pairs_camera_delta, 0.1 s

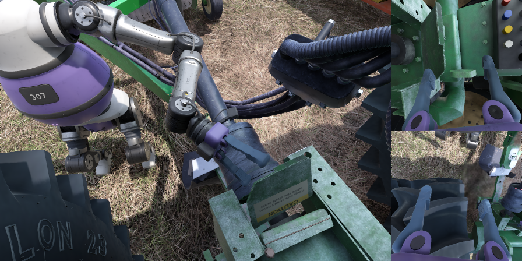R -500 -115 470, 9 57 82, 99 -16 1, 100. L 122 86 469, 76 59 -28, 10 -53 -84, 100. Camera 1444, -9 -57 -82

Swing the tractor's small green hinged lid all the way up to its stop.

R: position x=+0 y=+0 z=+0 rotation rx=-0.1 ry=+0.0 rz=+0.0 | L: position x=-40 y=-26 z=+24 rotation rx=-0.5 ry=+0.0 rz=-0.2
